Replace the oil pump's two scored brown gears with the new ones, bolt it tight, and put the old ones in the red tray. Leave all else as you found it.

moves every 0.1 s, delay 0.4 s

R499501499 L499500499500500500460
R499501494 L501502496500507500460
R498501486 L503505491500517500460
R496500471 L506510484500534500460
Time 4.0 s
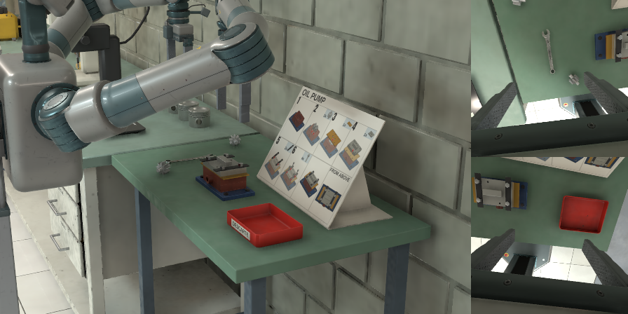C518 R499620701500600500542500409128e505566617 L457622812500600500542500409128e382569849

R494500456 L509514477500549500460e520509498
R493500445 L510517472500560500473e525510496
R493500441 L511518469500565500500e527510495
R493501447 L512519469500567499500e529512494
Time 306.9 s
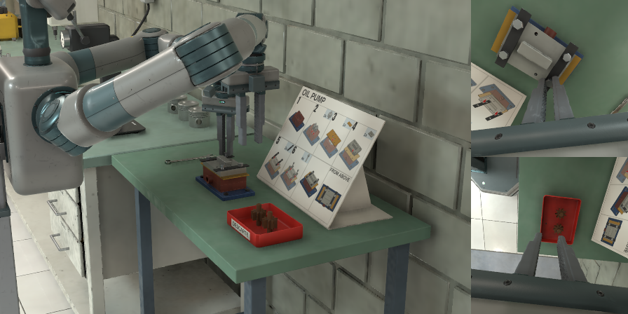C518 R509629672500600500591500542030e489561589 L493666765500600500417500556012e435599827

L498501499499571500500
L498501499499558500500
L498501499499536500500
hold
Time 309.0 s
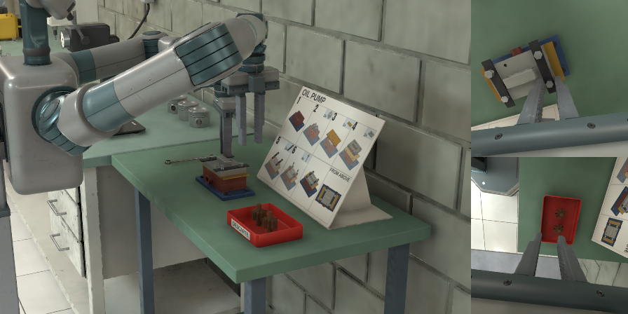C518 R509629672500600500591500542030e489561589 L493666765500600499455501589021e435600827

L499500500500428500500e500493499
L499501500500427500500
L499500501500427500500
L498501500500427500500e500494499
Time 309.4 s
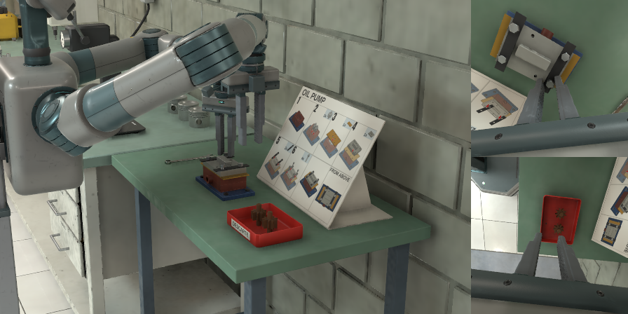C518 R509629672500600500591500542030e489561589 L493666765500600500401500514021e435598827

L499500500500427500500
L499500500500427500500e500490498
L499500500500427500500
L499500500500428500500
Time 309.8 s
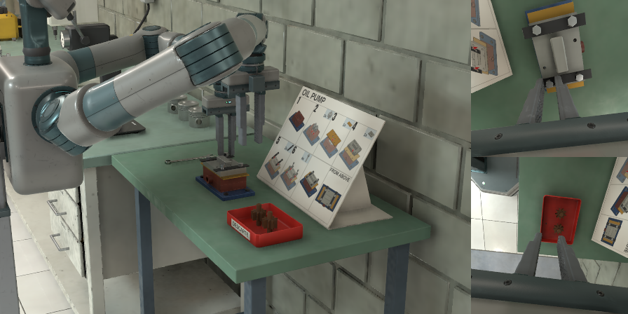C518 R509629672500600500591500542030e489561589 L493666765500600500418500443021e435596827

L498501500500428500500e499492499
L499501500500428500500
L499500500500427500500
L499500500500427500500e499490498
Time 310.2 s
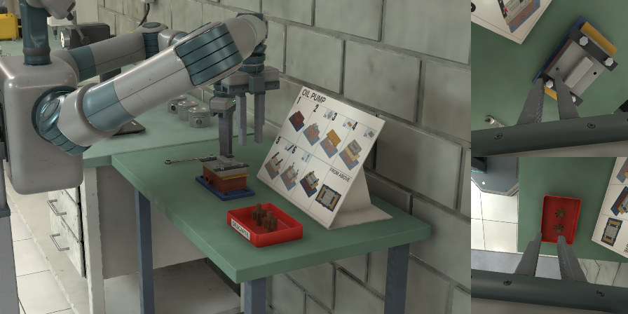C518 R509629672500600500591500542030e489561589 L493666765500600500489500401021e435593826

L498501500500427500500
L499501500500431500500
L499500500500438500500
L499500500500451500500e499492499
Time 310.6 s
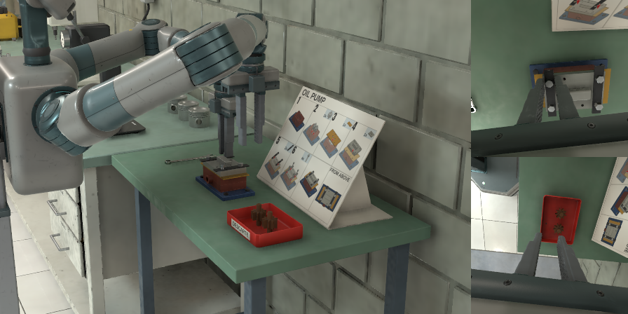C518 R509629672500600500591500542030e489561589 L493666765499600500568501427021e435590826

L499500500500471500500
L499500500500487499479
hold
hold
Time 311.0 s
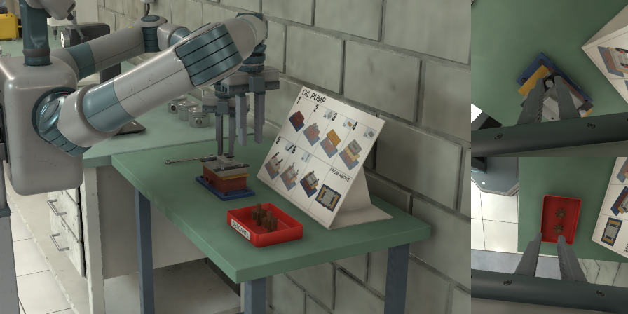C518 R509629672500600500591500542030e489561589 L493666765499600500600501496021e435588825

hold
L498501500500512500500
L498501500500534500500
L498501500500556500500e501507501
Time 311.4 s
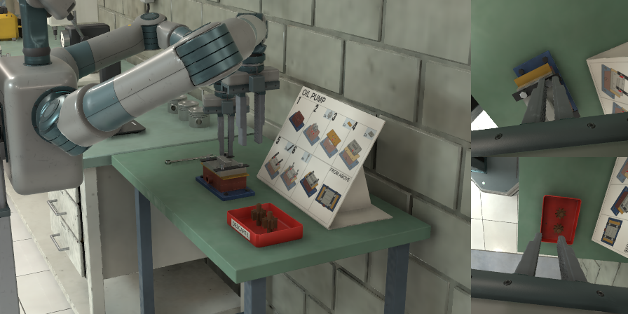C518 R509629672500600500591500542030e489561589 L493666765500600500599500515012e434586825

L499501500500569500500
L499501500500573500500
L499501500500574500500
L499501500500573500500e501508501
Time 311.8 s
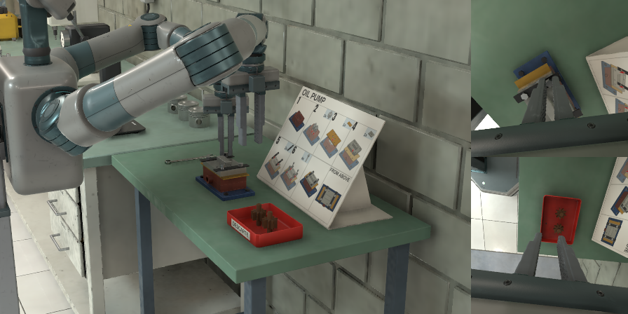C518 R510629672500600500591500542030e489561589 L493666765500600500600500493012e435588825

L499501500500572500500
L499501500500572500500
L499501500500571500500
L499501500500571500500e501508501
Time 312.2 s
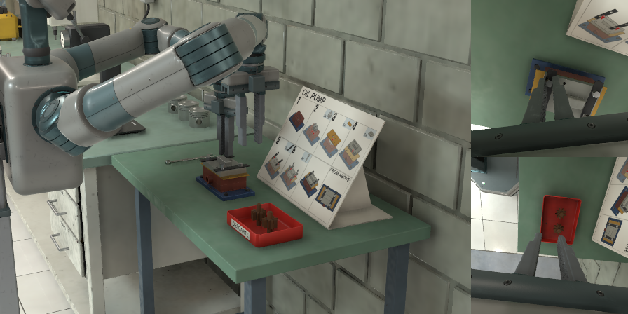C518 R509629672500600500591500542030e489561589 L493666765500600500552500414012e435592826

L500501500500571500500
L500501500500571500500e501505500
L499501499500570500500
L499501499500570500500
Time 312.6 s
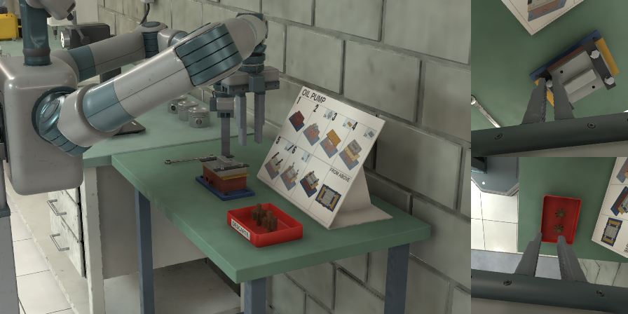C518 R509629672500600500591500542030e489561589 L493666765500600500481500402012e435594827

L499501499500570500500e500505501
L499501499499571500500
L499501499499571500500
L499501499499571500500e500507501
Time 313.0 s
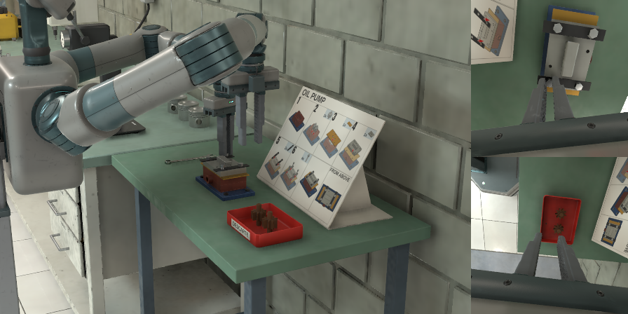C518 R509629672500600500591500542030e489561589 L493666765500600501410500457012e435597827

L499501499499571500500
L498501499499571500500
L498501499500571500500e500505501
L498501499500570500500
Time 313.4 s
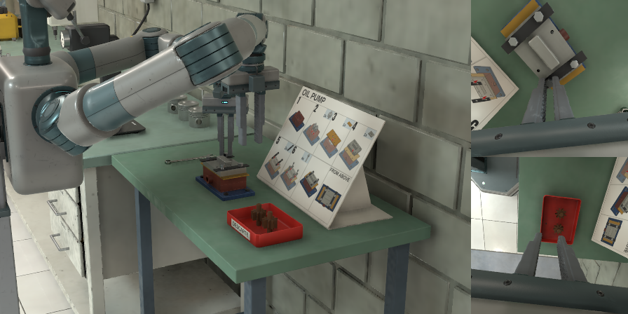C518 R509629672500600500591500542030e489561589 L493666765500600501404500528012e435599827

L498501499500570500500
L498501499499571500500e500503500
L498501499499559500500
L498501499499536500500
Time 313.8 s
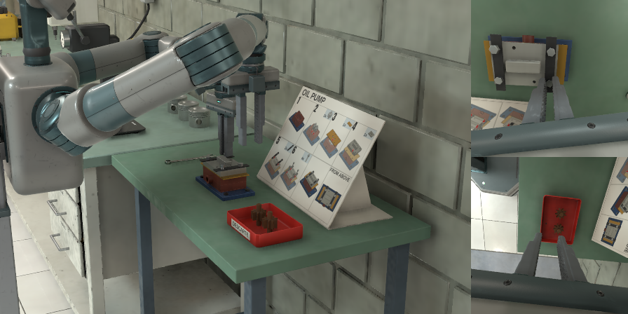C518 R510629672500600500591500542030e489560589 L493666765500600500466500594012e435600827

L498501500500515500500
hold
hold
hold
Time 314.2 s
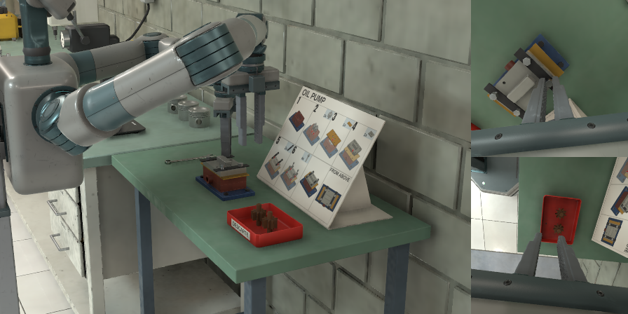C518 R509629672500600500591500542030e489561589 L493667765500600500531500595012e435601827

L498501500500500500510
L498501500500500500509
hold
hold
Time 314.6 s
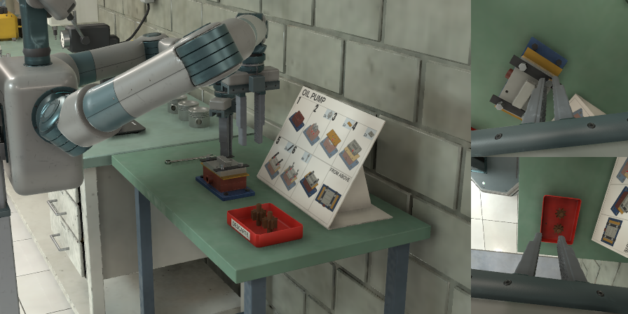C518 R510629672500600500591500542030e489561589 L493667765500600500537500593012e435602827

L499500500500487500500
L499500500500464500500
L499500500500443500500
L499500500500431500500e500493499
